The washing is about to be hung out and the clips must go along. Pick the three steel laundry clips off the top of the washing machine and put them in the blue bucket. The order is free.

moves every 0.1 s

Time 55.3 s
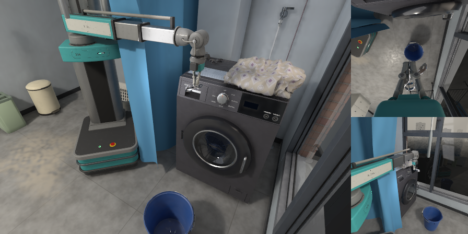C535 R523591454500600500584500446001e502543468

R480500454500507500500
R480500453499507500500
R480500452499507500500
R480500453500507500500
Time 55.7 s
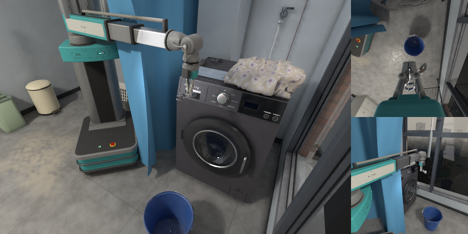C535 R513591431500600500577500436001e495543449

R480500453500507501500
R480500453499507501500
R480500453499507500500
R480500453500507500500
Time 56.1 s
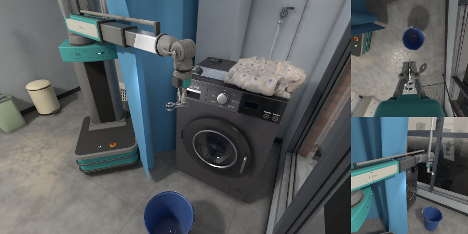C535 R504591410500600500570500428001e488543430

R480500453500507500500
R481500454500506500500
R483500461499505500500
R487500469499504500500
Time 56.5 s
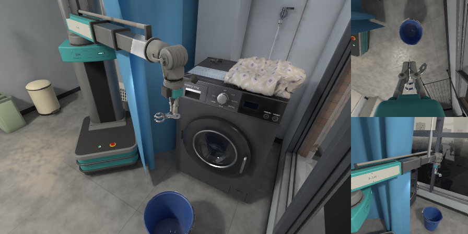C535 R496591392500600500563500422001e481543412

R491500480500503500500
R495500489500502500500
R498500496
hold
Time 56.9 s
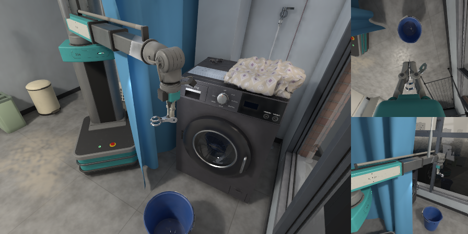C535 R494591387500600500561500421001e479543407

hold
hold
hold
hold
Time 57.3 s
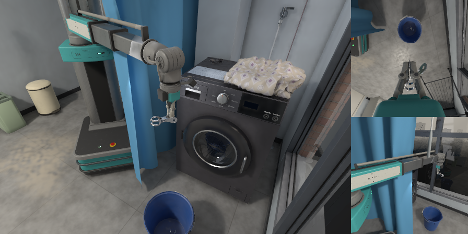C535 R494591387500600500561500421001e479543407

R500502500
R500505500
R500508500e501508500
R500511501e501511500
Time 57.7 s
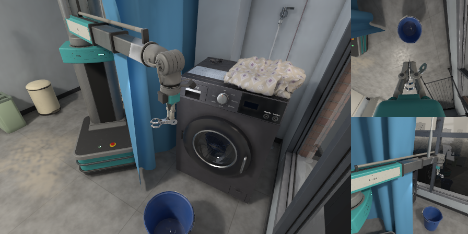C535 R494594387500600500561500421001e479545407

R500514501e501514500
R500517500e501517500
R500520500e501520499
R500523500e501521499
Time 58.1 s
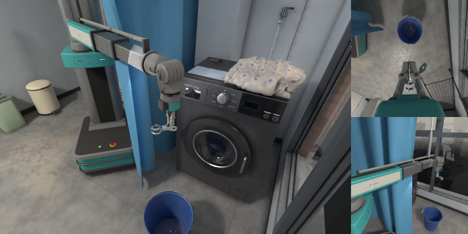C535 R494602387500600500561500421001e479552407

R500526500e501522500
R500528500e501522499
R500527500e501521500
R500527500e501522500
